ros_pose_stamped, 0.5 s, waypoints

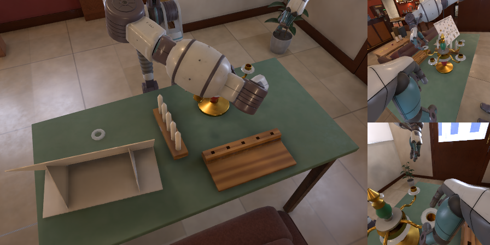R 644 150 200, -58 -10 -80, -18 98 0, 28, tips 24 24 138, 24 91 139, 9 55 79. L 388 447 262, -22 -26 -94, -78 63 0, 40, tips 22 -16 146, 22 -99 147, 8 -54 93. Base. Camera 1267 -291 941, -58 20 -79, 32 95 0
right_pose: {position: {x: 0.6442, y: 0.1495, z: 0.2001}, orientation: {x: 0.086, y: -0.946, z: 0.026, w: 0.311}}
right_gripper: {position: 0.0283}
right_thumb: {thumb_x: 0.0238, thumb_y: 0.0245, thumb_z: 0.1382}
right_index: {index_x: 0.0239, index_y: 0.0911, index_z: 0.1395}
right_middle: {middle_x: 0.0088, middle_y: 0.0554, middle_z: 0.0789}
left_pose: {position: {x: 0.3875, y: 0.4474, z: 0.2619}, orientation: {x: 0.423, y: -0.889, z: 0.074, w: 0.157}}
left_gripper: {position: 0.0401}
left_thumb: {thumb_x: 0.0216, thumb_y: -0.0164, thumb_z: 0.1456}
left_index: {index_x: 0.0218, index_y: -0.0994, index_z: 0.1470}
left_middle: {middle_x: 0.0084, middle_y: -0.0542, middle_z: 0.0927}
base: {forward: 0.0000, left: 0.0000, turn_left: 0.000}

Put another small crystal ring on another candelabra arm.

right_pose: {position: {x: 0.6437, y: 0.1486, z: 0.1933}, orientation: {x: 0.085, y: -0.944, z: 0.028, w: 0.317}}
right_gripper: {position: 0.0132}
right_thumb: {thumb_x: 0.0244, thumb_y: 0.0338, thumb_z: 0.1361}
right_index: {index_x: 0.0250, index_y: 0.0823, index_z: 0.1367}
right_middle: {middle_x: 0.0087, middle_y: 0.0554, middle_z: 0.0796}
left_pose: {position: {x: 0.3877, y: 0.4471, z: 0.2620}, orientation: {x: 0.423, y: -0.889, z: 0.074, w: 0.157}}
left_gripper: {position: 0.0403}
left_thumb: {thumb_x: 0.0216, thumb_y: -0.0163, thumb_z: 0.1455}
left_index: {index_x: 0.0222, index_y: -0.0998, index_z: 0.1478}
left_middle: {middle_x: 0.0084, middle_y: -0.0542, middle_z: 0.0928}
